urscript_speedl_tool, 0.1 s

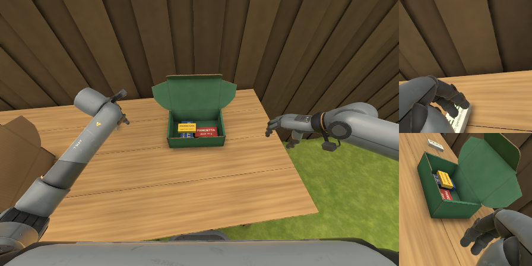R 298 487 336, -4 100 3, -72 -5 70, 63, tips 17 7 124, 27 87 125, 6 87 125, -16 87 121. L -346 516 482, 20 97 16, 66 -1 -75, 83, tips 17 3 123, 28 -96 125, 6 -96 124, -17 -96 121. Base. Head -1 53. Camera 640, 0 80 60, 100 0 0

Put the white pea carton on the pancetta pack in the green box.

speedl(in_tool([0.000, 0.000, 0.000, 0.00, 0.00, 0.00]), a=5) # right
rq_move(86) # right
set_thumb([0.000, 0.000, 0.000]) # right
set_index([0.000, 0.000, 0.000]) # right
set_middle([0.000, 0.000, 0.000]) # right
set_ring([0.000, 0.000, 0.000]) # right
speedl(in_tool([-0.032, -0.087, 0.015, 0.17, -0.03, -0.62]), a=5) # left
rq_move(34) # left
set_thumb([0.000, 0.000, 0.000]) # left
set_index([0.000, 0.000, 0.000]) # left
set_middle([0.000, 0.000, 0.000]) # left
set_ring([0.000, 0.000, 0.000]) # left
set_base([0.000, 0.000, 0.00])
set_head([0.00, 0.00])
